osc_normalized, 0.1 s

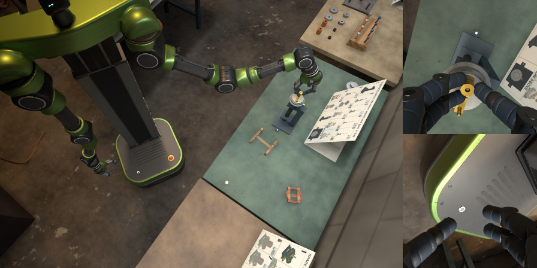R 100 -253 403, -4 54 -84, -72 57 40, 29, tips 0 -24 145, 12 23 147, -12 23 146. L 379 853 1024, 1 0 -100, 67 74 0, 8, tips 0 13 146, 12 -12 147, -12 -12 147. Base. Camera 788 141 2042, -37 15 -92, 41 91 -2

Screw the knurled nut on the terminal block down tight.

[0.000, 0.000, 0.000, 0.000, 0.000, 0.000, 0.54, 0.000, 0.000, 0.000, 0.000, 0.000, 0.000, 0.000, 0.000, 0.000, 0.000, 0.000, 0.000, 0.000, 0.000, 0.000, 1.00, 0.000, -0.020, -0.007, 0.000, 0.017, -0.007, 0.000, 0.013, -0.007, 0.000, 0.000, 0.000]
